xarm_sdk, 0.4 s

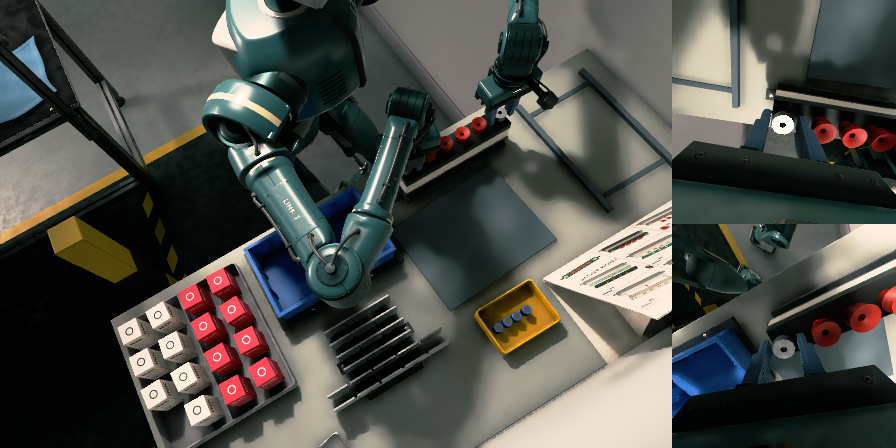R 296 -100 112, -1 0 -100, 74 67 -1, 36. L 424 83 115, 0 0 -100, -62 -79 0, 36. Base. Camera 479 -546 1028, -26 28 -92, 89 43 -13
right.set_servo_cartesian([296.4, -99.6, 111.9, -179.5, -0.3, 132.1])
right.set_gripper_position(275)
left.set_servo_cartesian([424.2, 82.8, 114.5, -179.8, 0.1, -38.1])
left.set_gripper_position(277)
base.move(0.0, 0.0, 0.0)

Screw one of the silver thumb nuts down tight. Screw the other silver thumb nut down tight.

right.set_servo_cartesian([296.3, -99.6, 111.9, -180.0, -0.3, 184.3])
left.set_servo_cartesian([424.3, 82.9, 114.3, -180.1, -0.2, 13.9])
base.move(-0.2, 0.0, 0.0)
